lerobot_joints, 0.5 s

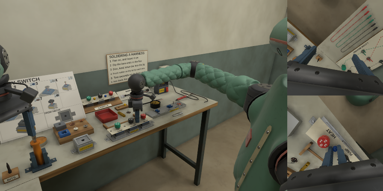R joints 93 59 -89 124 92 -91 39, 635 -254 54, 0 0 -100, -43 90 0, 14. L joints 118 53 -101 101 108 -98 48, 752 313 262, 0 0 -100, 0 100 0, 110. Torso joints 507. Base. Camera 324 563 535, 30 -88 -37, -95 -31 -1
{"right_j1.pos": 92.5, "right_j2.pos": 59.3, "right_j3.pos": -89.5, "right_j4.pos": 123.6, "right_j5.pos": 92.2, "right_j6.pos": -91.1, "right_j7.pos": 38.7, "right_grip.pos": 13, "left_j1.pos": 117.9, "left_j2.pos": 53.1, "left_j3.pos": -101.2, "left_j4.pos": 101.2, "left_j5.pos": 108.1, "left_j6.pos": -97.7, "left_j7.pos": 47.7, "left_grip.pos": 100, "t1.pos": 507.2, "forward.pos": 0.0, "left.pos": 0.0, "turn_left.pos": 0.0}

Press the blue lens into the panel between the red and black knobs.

{"right_j1.pos": 92.2, "right_j2.pos": 59.2, "right_j3.pos": -89.6, "right_j4.pos": 123.5, "right_j5.pos": 92.0, "right_j6.pos": -91.0, "right_j7.pos": 38.6, "right_grip.pos": 0, "left_j1.pos": 117.9, "left_j2.pos": 53.0, "left_j3.pos": -101.2, "left_j4.pos": 100.9, "left_j5.pos": 108.2, "left_j6.pos": -97.8, "left_j7.pos": 47.6, "left_grip.pos": 100, "t1.pos": 505.7, "forward.pos": 0.0, "left.pos": 0.0, "turn_left.pos": 0.0}
